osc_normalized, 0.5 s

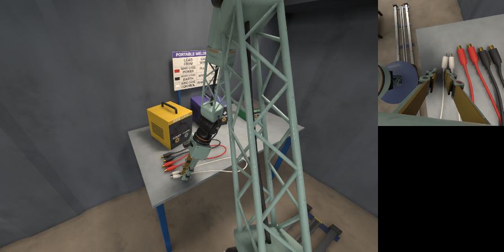R 516 -66 29, 7 36 -93, 94 -33 -5, 28. Base. Camera 58 166 678, 74 -41 -54, -49 -87 0

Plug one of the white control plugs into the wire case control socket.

[0.072, 0.128, -0.006, 0.000, 0.000, 0.000, 0.68, 0.000, 0.000, 0.000]
